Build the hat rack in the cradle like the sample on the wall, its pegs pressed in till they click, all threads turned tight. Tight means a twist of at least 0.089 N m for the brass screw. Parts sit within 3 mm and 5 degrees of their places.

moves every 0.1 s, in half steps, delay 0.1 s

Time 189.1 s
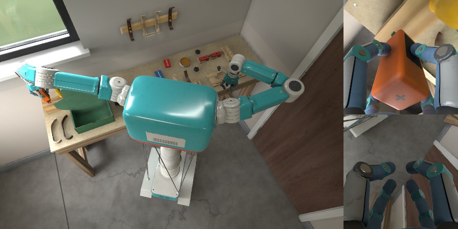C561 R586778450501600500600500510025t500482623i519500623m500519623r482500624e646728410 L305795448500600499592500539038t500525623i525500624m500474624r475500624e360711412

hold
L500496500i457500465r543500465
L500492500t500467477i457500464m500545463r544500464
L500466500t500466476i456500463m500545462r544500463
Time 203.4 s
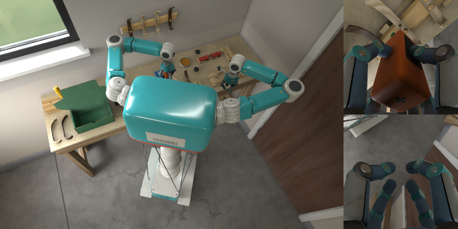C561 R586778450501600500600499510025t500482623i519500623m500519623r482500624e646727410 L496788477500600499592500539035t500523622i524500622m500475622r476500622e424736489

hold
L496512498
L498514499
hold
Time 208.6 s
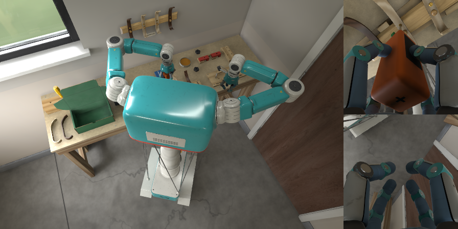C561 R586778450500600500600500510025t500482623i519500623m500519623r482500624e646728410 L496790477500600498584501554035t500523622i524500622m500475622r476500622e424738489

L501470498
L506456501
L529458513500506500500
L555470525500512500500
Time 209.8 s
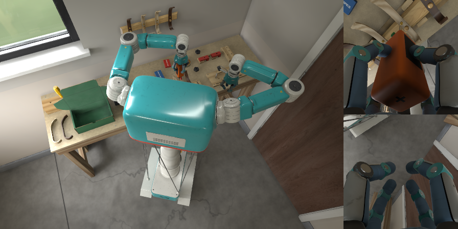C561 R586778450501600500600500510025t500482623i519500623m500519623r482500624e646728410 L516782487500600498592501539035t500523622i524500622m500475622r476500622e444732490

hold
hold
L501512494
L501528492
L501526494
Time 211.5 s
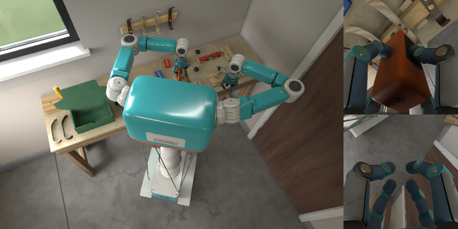C561 R586778450501600500600500510025t500482623i519500623m500519623r482500624e646728410 L517788486500600499592500539035t500523622i524500622m500475622r476500622e444736490

hold
hold
hold
hold
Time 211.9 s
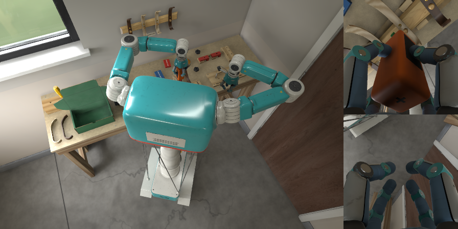C561 R586778450500600500600500510025t500482623i519500623m500519623r482500624e646728410 L517789486500600499592500539035t500523622i524500622m500475622r476500622e444736490

hold
hold
hold
L498510499
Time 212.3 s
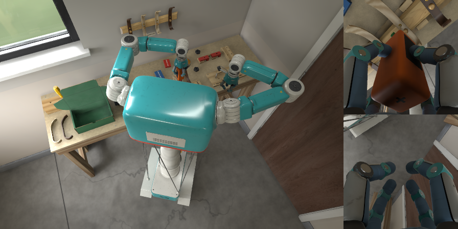C561 R586778450500600500600500510025t500482623i519500623m500519623r482500624e646728410 L517789486500600499592500539035t500523622i524500622m500475622r476500622e444736490

hold
L497512497
hold
hold
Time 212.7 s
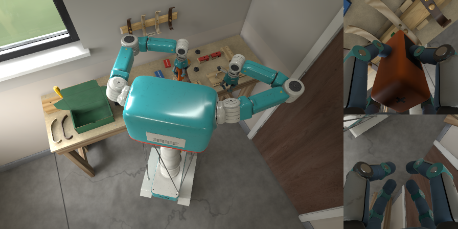C561 R586778450500600500600500510025t500482623i519500623m500519623r482500624e646728410 L517789486500600499592500539035t500523622i524500622m500475622r476500622e444737489

L498512499
hold
hold
L497512497
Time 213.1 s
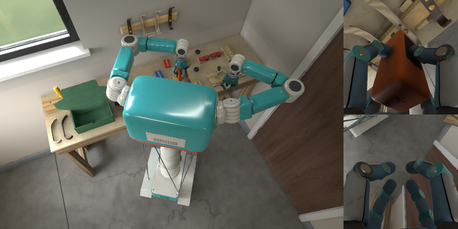C561 R586778450500600500600500510025t500482623i519500623m500519623r482500624e646728410 L517790486500600499592500539035t500523622i524500622m500475622r476500622e444737489

hold
L498512499
L498512499
hold
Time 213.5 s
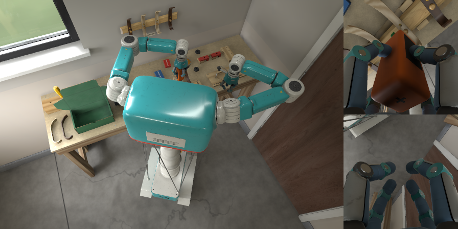C561 R586778450500600500600500510025t500482623i519500623m500519623r482500624e646728410 L517790486500600499592500539035t500523622i524500622m500475622r476500622e444737489

L497512497
hold
L498510499
hold
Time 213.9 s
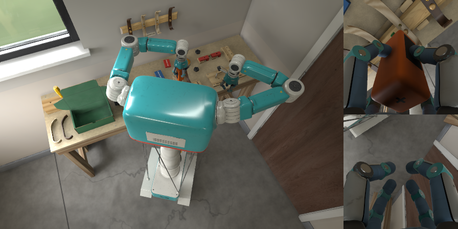C561 R586778450500600500600500510025t500482623i519500623m500519623r482500624e646728410 L517790486500600499592500539035t500523622i524500622m500475622r476500622e444737489

hold
hold
hold
hold
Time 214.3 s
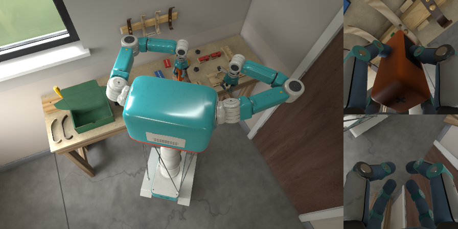C561 R586778450501600500600500510025t500482623i519500623m500519623r482500624e646728410 L517790486500600499592500540035t500523622i524500622m500475622r476500622e444737489

hold
hold
hold
hold
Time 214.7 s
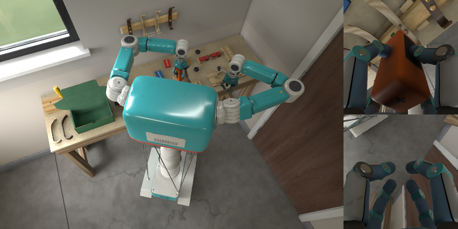C561 R586778450501600500600500510025t500482623i519500623m500519623r482500624e646728410 L517790486500600499591500541035t500523622i524500622m500475622r476500622e444737489

hold
hold
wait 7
L499504497500500500500
L499500497500496500500
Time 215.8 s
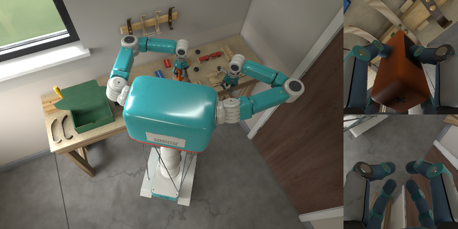C561 R586778450500600500600500510025t500482623i519500623m500519623r482500624e646728410 L517790486500600499591500541035t500523622i524500622m500475622r476500622e444737489

L499498497500488500500
L499498497500484500500
L499498497500482500500
L498496499500484500500
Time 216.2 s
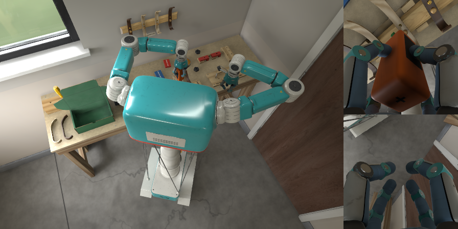C561 R586778450500600500600500510025t500482623i519500623m500519623r482500624e646728410 L517790486500600499587500549035t500523622i524500622m500475622r476500622e444737489

L498492499
L499486497
L501470498
L504456500
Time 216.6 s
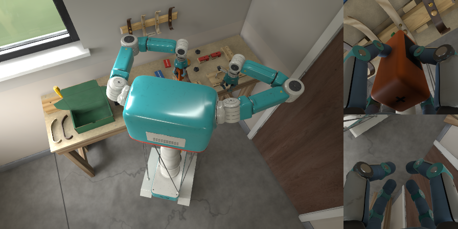C561 R586778450500600500600500510025t500482623i519500623m500519623r482500624e646728410 L516789486500600499584500554035t500523622i524500622m500475622r476500622e443737490

L527458512500506500500
L557468525500512500500
L573482533500518500500
L575492534500520500500
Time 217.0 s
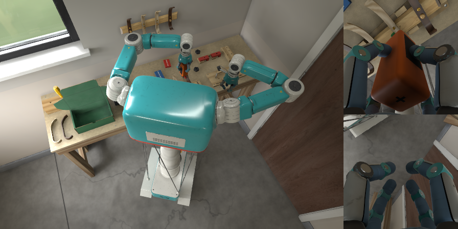C561 R586778450501600500600499510025t500482623i519500623m500519623r482500624e646728410 L525782490500600499587500549035t500523622i524500622m500475622r476500622e450732489

L560496527500516500500
L542496519502510501500
L522496510
L506496501501502498500
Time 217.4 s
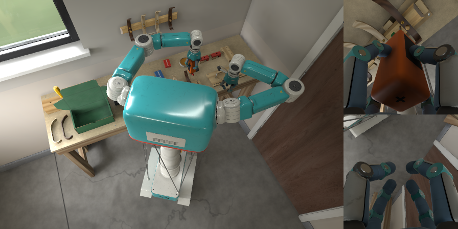C561 R586778450501600500600499510025t500482623i519500623m500519623r482500624e646728410 L536782496499600499592501540035t500523622i524500622m500475622r476500622e464731485

hold
L498494499
hold
L501498498
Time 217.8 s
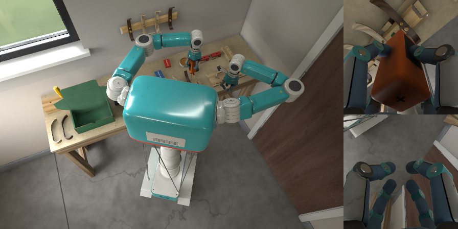C561 R586778450500600500600500510025t500482623i519500623m500519623r482500624e646728410 L537782496500600499592500539035t500523622i524500622m500475622r476500622e465731484

L501512494
L501524492
L501522494
L500514496
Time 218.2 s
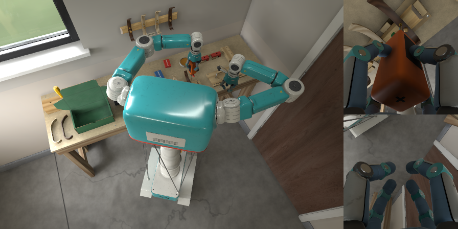C561 R586778450500600500600500510025t500482623i519500623m500519623r482500624e646728410 L537786495500600499592500539035t500523622i524500622m500475622r476500622e465733484

L501508498
L501506498
L499506497
L499510497
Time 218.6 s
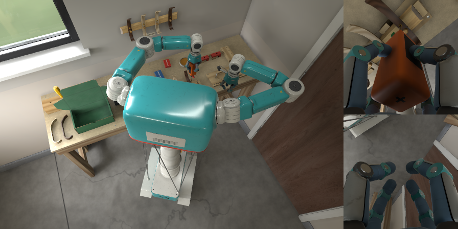C561 R586778450500600500600500510025t500482623i519500623m500519623r482500624e646728410 L537788495500600499592500539035t500523622i524500622m500475622r476500622e465734484

L498512499
hold
L498512499
hold
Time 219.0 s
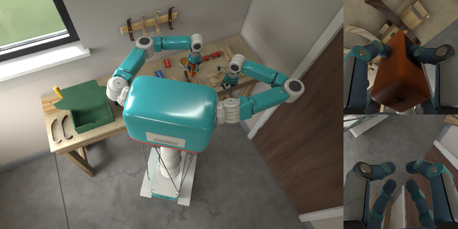C561 R586778450501600500600499510025t500482623i519500623m500519623r482500624e646728410 L537788495501600499592500539035t500523622i524500622m500475622r476500622e465734484

L498514499
hold
hold
hold
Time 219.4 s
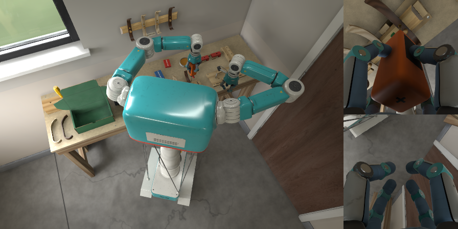C561 R586778450501600500600499510025t500482623i519500623m500519623r482500624e646728410 L537789495501600499592500539035t500523622i524500622m500475622r476500622e465735484

hold
hold
hold
L499510497
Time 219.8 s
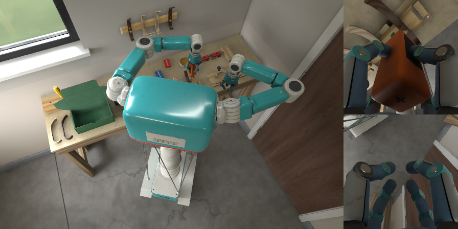C561 R586778450500600500600500510025t500482623i519500623m500519623r482500624e646728410 L537789495501600499592500539035t500523622i524500622m500475622r476500622e465735484

L499512497
hold
L498512499
L498512499
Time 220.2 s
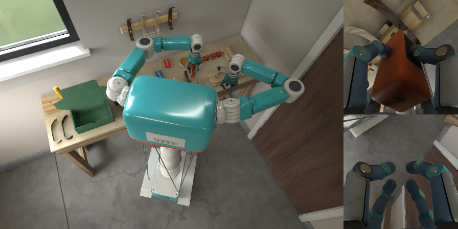C561 R586778450501600500600499510025t500482623i519500623m500519623r482500624e646728410 L537789495501600499592500539035t500523622i524500622m500475622r476500622e465735484

hold
L496512498
hold
L498512499
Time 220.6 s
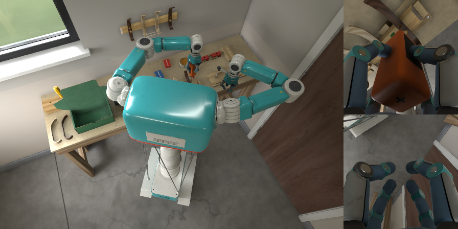C561 R586778450501600500600499510025t500482623i519500623m500519623r482500624e646728410 L537789495501600499592500539035t500523622i524500622m500475622r476500622e465735484

L498512499
L499512497
hold
L498514499
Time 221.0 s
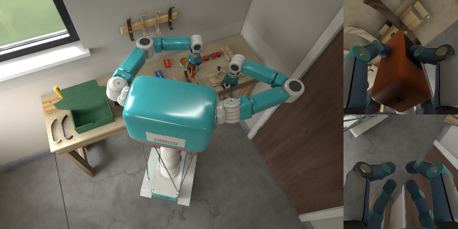C561 R586778450501600500600499510025t500482623i519500623m500519623r482500624e646728410 L537790495501600499592500539035t500523622i524500622m500475622r476500622e465735484

hold
hold
hold
hold
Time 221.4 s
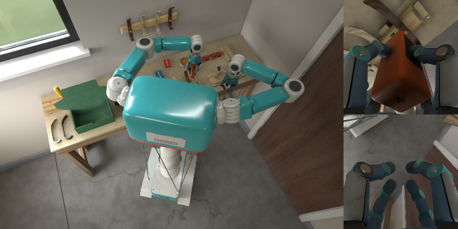C561 R586778450501600500600499510025t500482623i519500623m500519623r482500624e646728410 L537790495501600499592500539035t500523622i524500622m500475622r476500622e465735484

hold
hold
hold
hold
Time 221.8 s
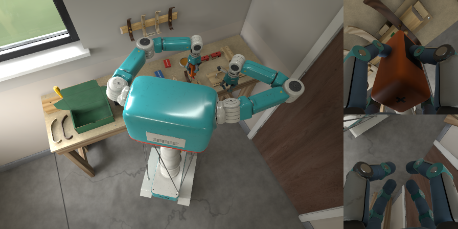C561 R586778450501600500600499510025t500482623i519500623m500519623r482500624e646728410 L537790495500600499592500540035t500523622i524500622m500475622r476500622e465736484

hold
hold
hold
hold
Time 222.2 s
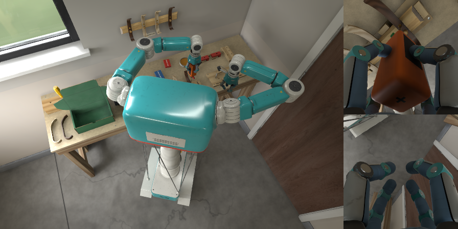C561 R586778450501600500600499510025t500482623i519500623m500519623r482500624e646728410 L537790495500600499591500541035t500523622i524500622m500475622r476500622e465736484

hold
L497510497
hold
hold
L498504499499500502500
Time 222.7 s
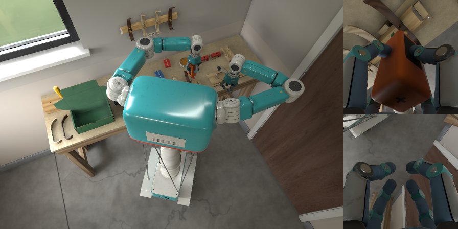C561 R586778450501600500600500510025t500482623i519500623m500519623r482500624e646728410 L537790495501600499591500541035t500523622i524500622m500475622r476500622e465736484

L498498499499496502500
L498498499500490500500
L496498498500484500500
L497496497500482500500
